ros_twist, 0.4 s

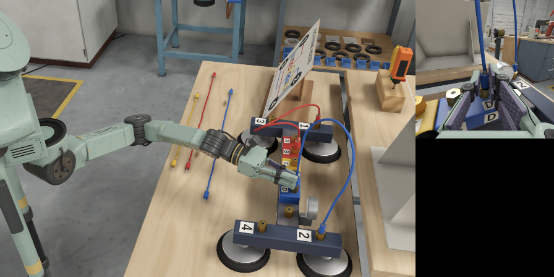R 814 -359 168, 57 -82 -8, -82 -57 1, 13. Base. Camera 208 -1067 1023, 34 70 -62, 90 -43 1

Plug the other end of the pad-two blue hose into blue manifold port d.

twist: {linear: {x: 0.001, y: -0.001, z: 0.001}, angular: {x: 0.00, y: 0.00, z: 0.00}}
gripper: {position: 0.028}
cmd_vel: {linear: {x: 0.000, y: 0.000}, angular: {z: 0.000}}
